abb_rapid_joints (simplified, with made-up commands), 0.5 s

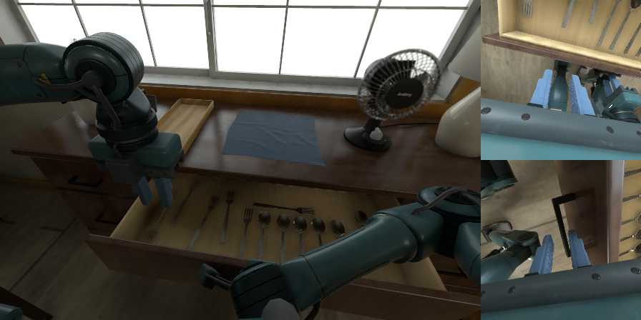R joints 73 9 -101 130 -126 99 31, 260 4 78, 29 0 -96, 96 0 29, 24. L joints 116 56 -96 130 -69 92 -106, 325 193 268, 0 0 -100, 1 -100 0, 27. Torso joints 245. Base. Camera 114 14 541, 77 13 -63, 16 -99 0
T_ROB_R: MoveAbsJ [72.8,9.4,-101.1,130.0,-126.2,99.5,30.8], v10, fine, tool0;
T_ROB_R: g_MoveTo 23.9;
T_ROB_L: MoveAbsJ [115.8,55.8,-96.5,129.8,-69.4,92.4,-106.1], v10, fine, tool0;
T_ROB_L: g_MoveTo 26.9;
Set_torso [245.2];
Set_base [0.0,0.0,0.0];

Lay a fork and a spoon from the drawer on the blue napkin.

T_ROB_R: MoveAbsJ [83.0,24.1,-83.9,133.9,-98.2,98.8,18.8], v300, fine, tool0;
T_ROB_R: g_MoveTo 26.9;
Set_base [0.2,0.0,0.0];
